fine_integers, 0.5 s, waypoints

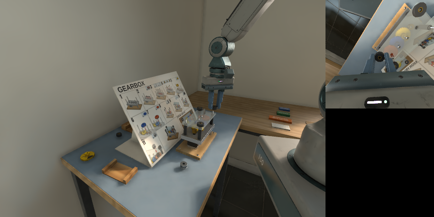R 286 -301 1007, 0 0 -100, 93 38 0, 24. Base. Camera 345 320 1231, 24 -90 -37, -97 -25 -1
28603,-30090,100691,17539,26059,68,2365,0,0,0

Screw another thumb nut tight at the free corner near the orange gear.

28962,-30986,99554,17544,26062,76,45,3,0,0
